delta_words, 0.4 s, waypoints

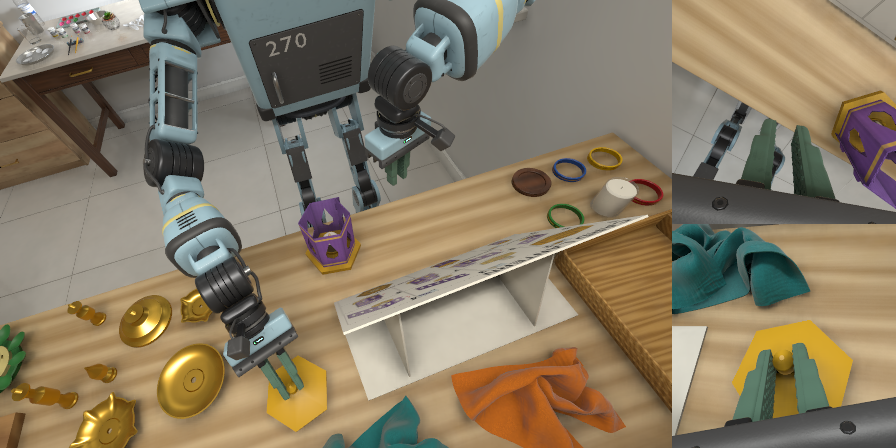R -160 606 98, 40 67 -62, -84 0 -54, 17. L 55 491 454, 0 100 1, -81 1 -58, 16. Base. Camera 659, -11 81 57, 99 13 0

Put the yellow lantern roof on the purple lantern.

R up 10 away 2 close 17 L right 0 B500500500
